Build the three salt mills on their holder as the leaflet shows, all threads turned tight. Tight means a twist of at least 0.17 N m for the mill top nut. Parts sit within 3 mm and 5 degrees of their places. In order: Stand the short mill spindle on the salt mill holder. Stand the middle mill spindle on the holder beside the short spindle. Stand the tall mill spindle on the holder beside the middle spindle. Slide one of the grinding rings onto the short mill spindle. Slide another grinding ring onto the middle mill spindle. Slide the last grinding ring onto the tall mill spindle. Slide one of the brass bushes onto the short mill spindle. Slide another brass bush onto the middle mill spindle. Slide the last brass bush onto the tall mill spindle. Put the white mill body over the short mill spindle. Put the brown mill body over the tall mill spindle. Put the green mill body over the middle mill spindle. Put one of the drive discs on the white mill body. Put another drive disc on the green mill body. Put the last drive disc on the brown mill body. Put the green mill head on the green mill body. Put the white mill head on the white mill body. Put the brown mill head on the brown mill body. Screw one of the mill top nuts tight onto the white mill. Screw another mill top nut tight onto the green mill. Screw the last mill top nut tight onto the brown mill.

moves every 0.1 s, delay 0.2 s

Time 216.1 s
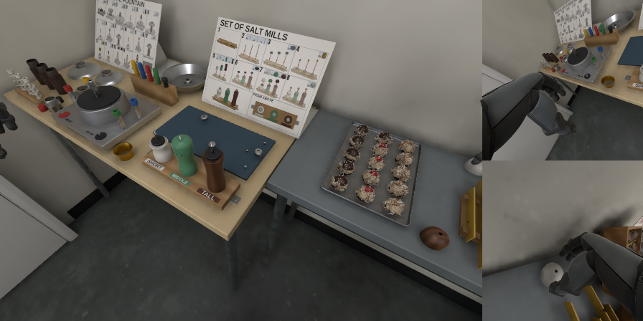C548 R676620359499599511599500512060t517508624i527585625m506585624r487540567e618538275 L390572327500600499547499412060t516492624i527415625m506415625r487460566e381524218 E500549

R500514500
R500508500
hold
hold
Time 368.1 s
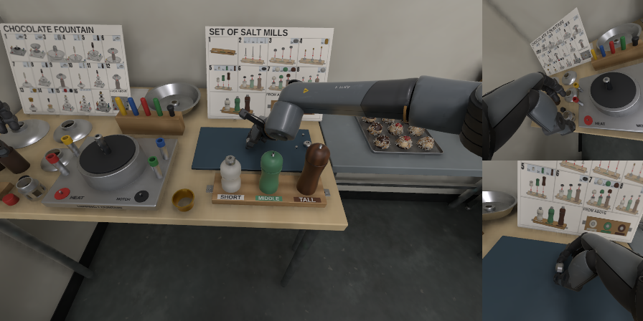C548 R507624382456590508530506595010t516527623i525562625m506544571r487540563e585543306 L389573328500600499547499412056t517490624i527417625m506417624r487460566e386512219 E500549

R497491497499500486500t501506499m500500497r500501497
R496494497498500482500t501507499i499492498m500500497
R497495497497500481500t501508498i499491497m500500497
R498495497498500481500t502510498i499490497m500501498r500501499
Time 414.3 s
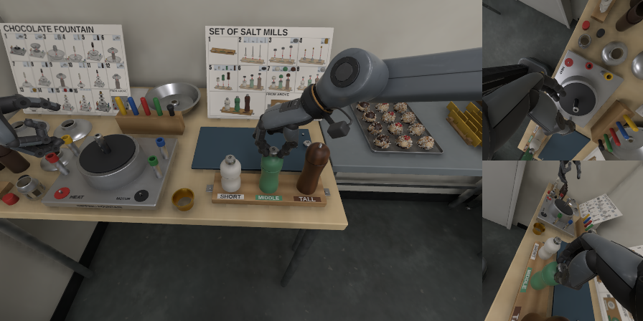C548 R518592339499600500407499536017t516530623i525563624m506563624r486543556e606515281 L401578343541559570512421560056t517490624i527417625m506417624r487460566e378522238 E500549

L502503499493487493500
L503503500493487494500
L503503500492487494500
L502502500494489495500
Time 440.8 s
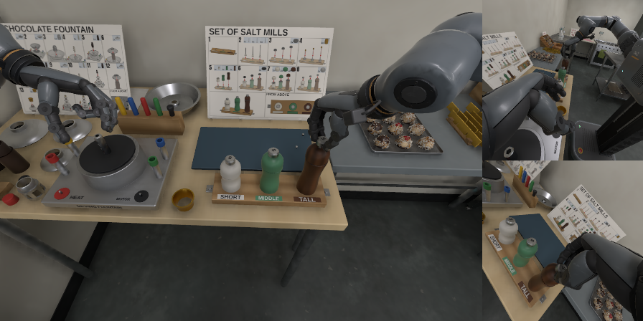C548 R542582337499600501463499593017t516530624i525562624m506563625r487542557e619519258 L427570331531569434410500457056t516490624i527417625m506417624r487460567e379543268 E500549

hold
hold
hold
R500503500499503500500
R499503500499515500500
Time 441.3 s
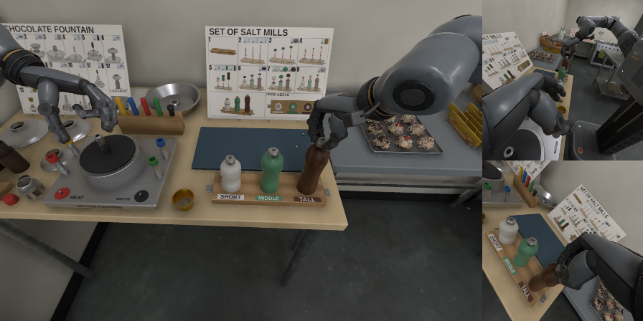C548 R542582337499600501463499593017t516530624i525562624m506563624r487542557e619520258 L427570331531569434410500457056t516490624i527417625m506417624r487460567e379543268 E500549

R499502500500527500500e489487513
R498502501500533500500
R498502502499534500500
R498502502499534499500
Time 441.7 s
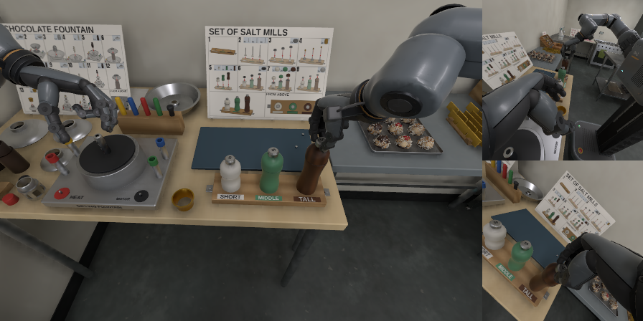C548 R542582337499600501490499599016t516529624i525562624m506562624r487542557e617517261 L427570331531569434410500457056t516490624i527417625m506417624r487460567e379543268 E500549

R500502502500535499500
R500502501500535499500e473485529
R500502501499535500500
R500502502499535500500
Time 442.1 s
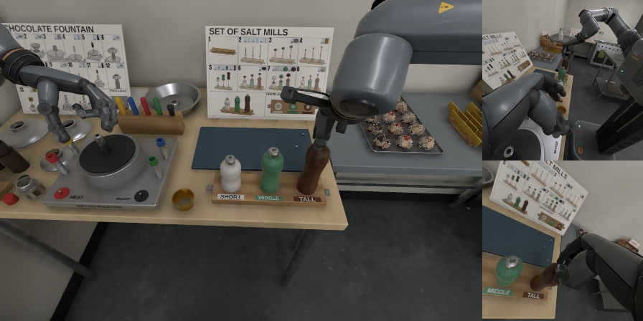C548 R541582338499600501540500592016t516529624i525562624m506562624r487542557e609510272 L427570331531569434409500457056t516490624i527417625m506417624r487460567e379543268 E500549

R500503502500534499500t503516496m500493498r500501499
R500503502500534499500e472495524
R500502501499535500500
R501502501499535500500
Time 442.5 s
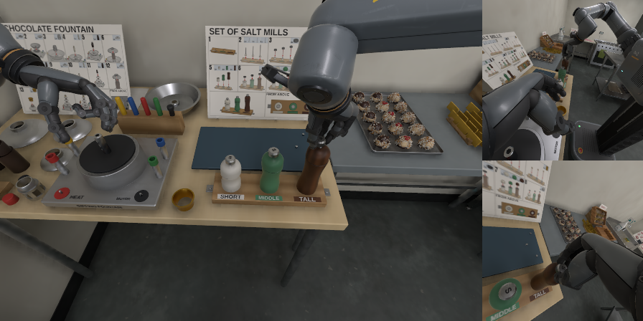C548 R541582338499600501580500560017t516529624i525562624m506562624r486542556e598507283 L427570331531569434409500457056t516490624i527417625m506417624r487460567e379543268 E500549

R502503502499535499500
R502503502499534500500
R502503501500534500500
R502503501500535500500e483501510
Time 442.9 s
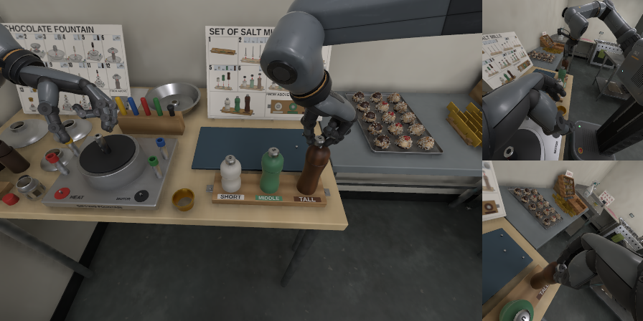C548 R542582339499600501599501513017t517529624i525562624m506562624r486543556e589507291 L427570331531569434410500457056t516490624i527417625m506417624r487460567e379543268 E500549

R502503501499535500500e483498507
R501502501499534500500
R502503501500534500500
R502503501500534500500
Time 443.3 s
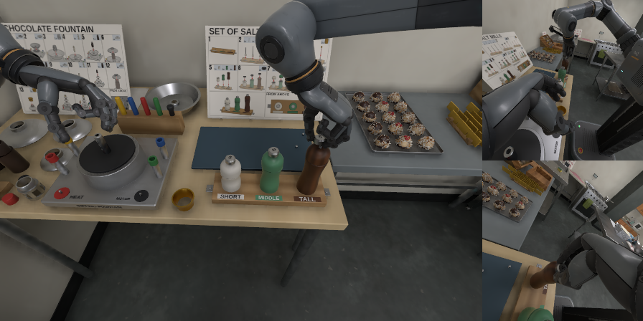C548 R542582340499600501593501462017t517529624i525562624m506562624r486543556e582508295 L427570331531569434409500457056t516490624i527417625m506417624r487460567e379543268 E500549

R503503500500535500500
R503503500499535500500e504508503
R502503500499535500500
R501503500500534500500
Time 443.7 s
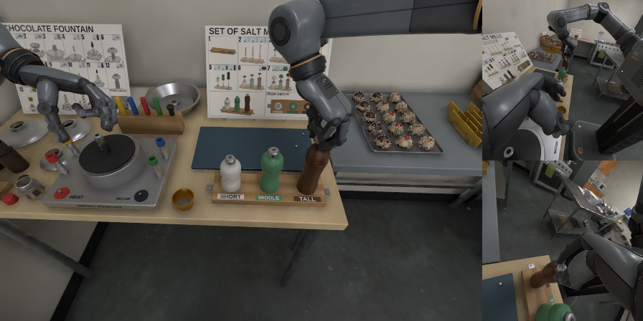C548 R543582340500600501562501422017t517529624i525562624m506562624r486543556e582512298 L427570331531569434410500457056t516490624i527417625m506417624r487460567e379543268 E500549

R502503500500534501500
R503503500500535501500
R503503499500535500500
R502503499500534500500 L500500500
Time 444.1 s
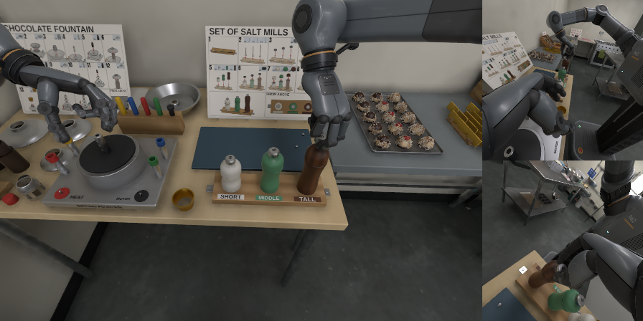C548 R543582340500600501516501401017t517529624i525562624m506562624r486543556e585515298 L427570331531569434410500457056t516490624i527417625m506417624r487460567e379543268 E500549

R502503499500534500500
R502503499500535500500
R502503498499535501500
R502504498499535501500
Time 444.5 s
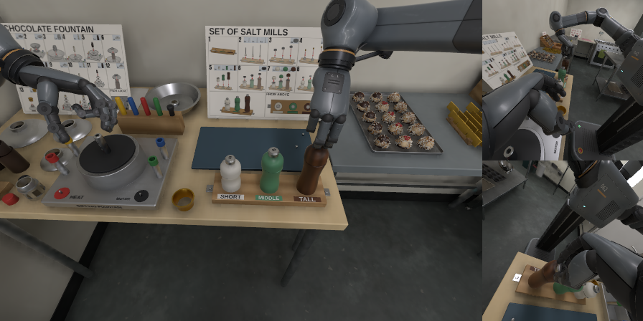C548 R544582339500600501465501406017t517529624i525562624m506562624r486543556e593517294 L427570331531569434410500457056t516490624i527417625m506417624r487460567e379543268 E500549

R502503498500535500500 L501500501
R501503498500534500500e520497476
R500503498500534500500
R500503499500535500500
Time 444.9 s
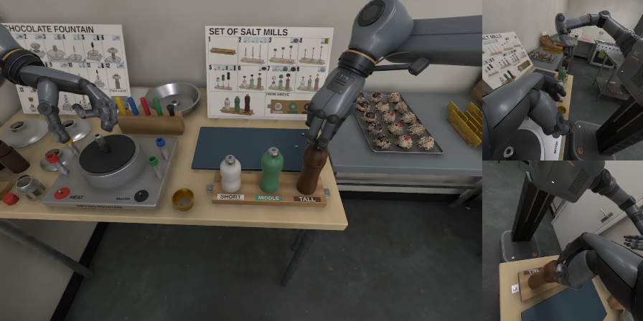C548 R544582338500600500423500436017t517529624i525562624m506562624r486543556e603517286 L427570331531569434410500457056t516490624i527417625m506417624r487460567e379543268 E500549

R500503499500535500500 L500500500
R500502499500534501500 L500500500
R499500498500534501500
R499499498500534500500e516505473
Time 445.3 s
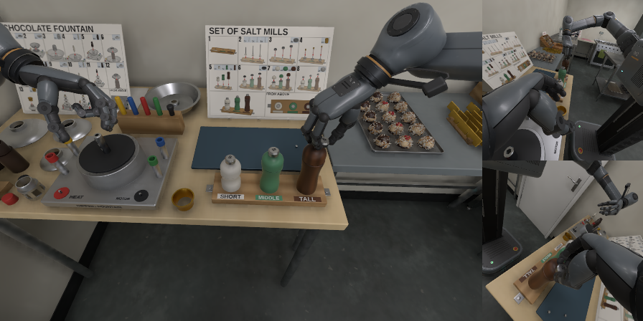C548 R544583338500600500402500482017t517529624i525562624m506562625r486543556e611516275 L427570331531569434410500457056t516490624i527417625m506417624r487460567e379543268 E500549

R499498498500534500500
R499499499500534501500
R499499499501531501500e508504481 L501500500
R499499499500519500500
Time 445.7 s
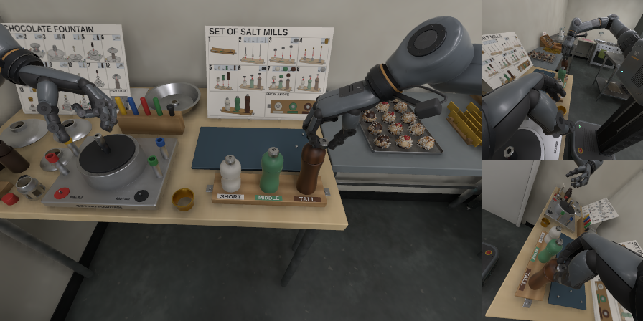C548 R544583337500600500406500533017t517530624i525562624m506562625r486543556e617518264 L427570331531569434410500457056t516490624i527417625m506417624r487460567e379543268 E500549

R499500500500507500500
Rt501516495
hold
hold
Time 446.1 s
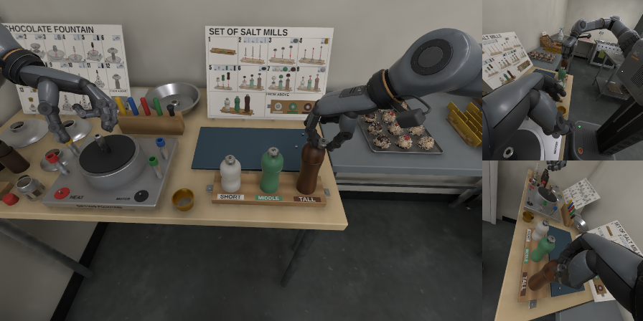C548 R543583337499600501416499555017t517530624i525562624m506562625r486543556e619519259 L427570331531569434410500457056t516490624i527417625m506417624r487460567e379543268 E500549

R500501501t501511497i500494499m500495498
R499503502t501503499i500498499m500498499
Rt500499500i500501500m500501500
R499501501500496500500t500499500m500501500
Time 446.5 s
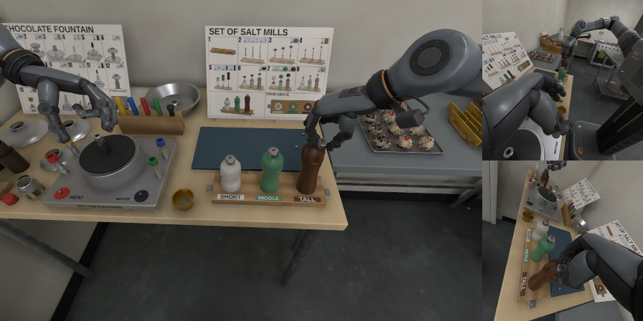C548 R543583337499600501416499554017t516529624i525563625m506563625r486543556e619519259 L427570331531569434410500457056t516490624i527417625m506417624r487460567e379543268 E500549

R500501500500479500500t500499500i500502500m500502500e498506512
R501501500500460499500t501498500i500503500m500503500
R501501501500450500500t501494500i501507500m500507500r500499502 L500500501
R500501502500447500500i501508500m500508500r500498506
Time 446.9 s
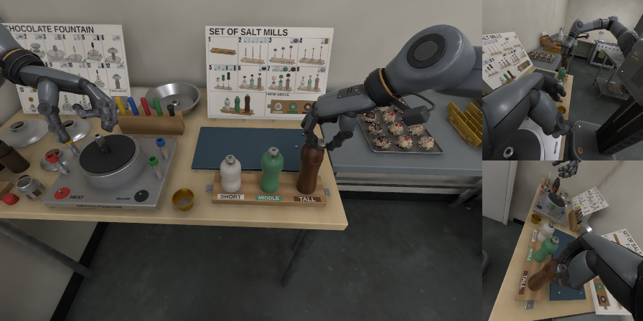C548 R543584338500600500406500535021t516527624i525564624m506564625r486543556e618520262 L427570331531569434410500457056t516490624i527417625m506417624r487460567e379543269 E500549

R499501501500446500500t500497500i500504500m500507500r500498508
R499500501500446500500r500498506 L499500499
R500500501500446499500t500501500m500501500r500499505
R500500501500446499500m500498500r500500503e466498536
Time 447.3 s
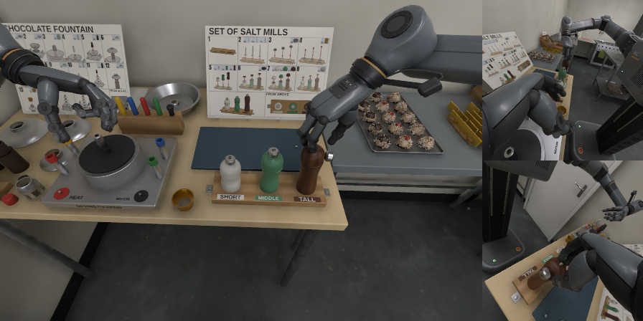C548 R543584338499600501410499457034t517522624i526571624m506572625r487541563e612522277 L427570331531569434410500457056t516490624i527417625m506417624r487460567e379543268 E500549

R500500500500447499500 L500500500
R500499500500447498500e467494525 L500500500
R500499501500446498500
R500499501501446498500
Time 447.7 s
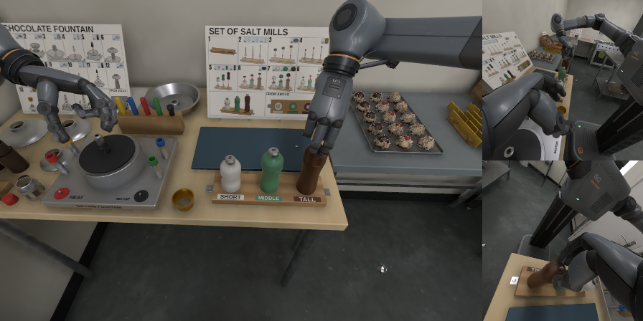C548 R543584338498600501468500405032t517523624i526571624m506571625r487540566e599523292 L427570331531569434410500457056t516490624i527417625m506417624r487460567e379543268 E500549

R499499501501446499500e475485508
R499499501501446499500e476474501
R500499500501447498500e479468494
R500498500502447498500e488471490
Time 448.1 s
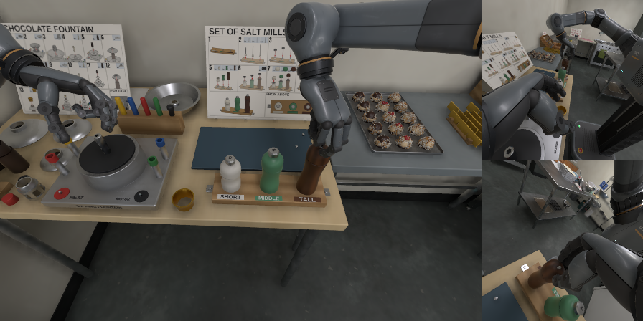C548 R543584339498600500547501412032t517523624i526571624m506571625r487540566e587519299 L427570331531569434409500457056t516490624i527417625m506417624r487460567e379543268 E500549

R500498500501446499500
R500499500501446500500
R500500500501447500500e514486482
R500499500501447500500
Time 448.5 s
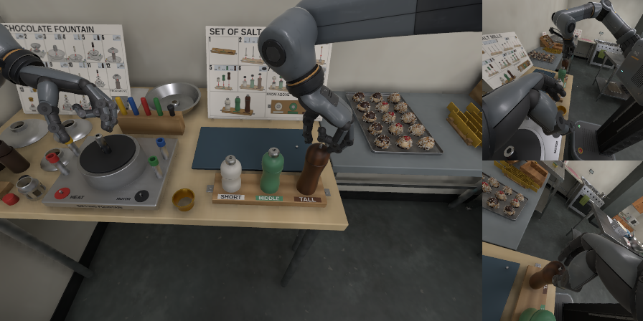C548 R543584339499600500596501473032t517523624i526571624m506571625r487540566e583509296 L427570331531569434410500457056t516490624i527417625m506417624r487460567e379543268 E500549

R499499499501447500500
R499499498501447500500
R500499498500447500500
R500499499500447500500
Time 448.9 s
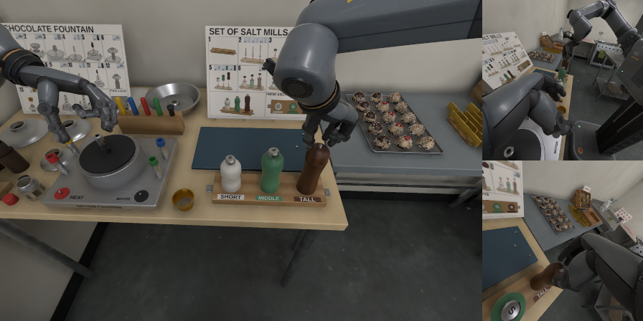C548 R542584339499600500586501551032t517523624i526571624m506571625r487540566e592504287 L427570331531569434410500457056t516490624i527417625m506417624r487460567e379543268 E500549

R501500499501447500500
R501501499501447500500
R501500499500451501500
R501500499500455501500
